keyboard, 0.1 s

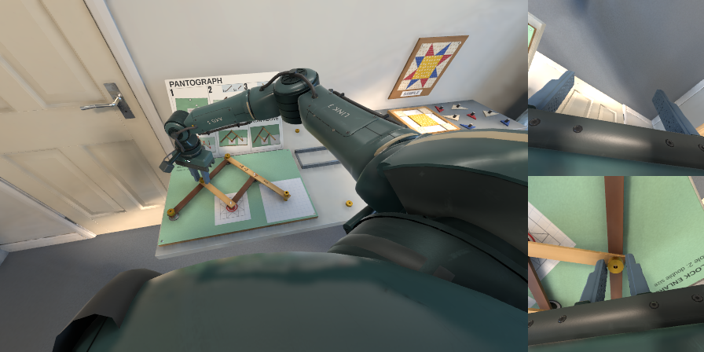R -212 476 405, 1 100 0, -95 1 30, 27. L -531 200 24, 0 100 0, -82 0 -57, 110. Base. Head -35 49. Camera 529, 0 75 66, 100 0 0

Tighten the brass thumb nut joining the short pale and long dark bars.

R> x25
